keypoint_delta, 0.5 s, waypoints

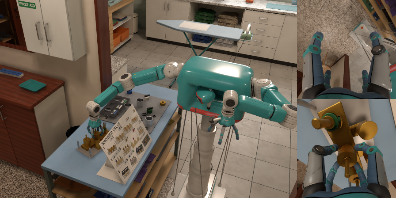R -325 1277 1493, 0 100 -1, -23 -1 -97, 54, tips 0 -33 123, 34 0 124, 0 34 123, -33 0 123. L 404 957 1135, 0 100 0, -91 0 41, 126, tips 0 73 123, 73 0 123, 0 -73 123, -73 0 123. Base. Camera 1348, 1 55 83, 100 -2 0

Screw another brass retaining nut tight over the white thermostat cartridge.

R500499499430501472571501528t500500499i500500500m500500500r500500500 L500500500500500500500500500 B500500500
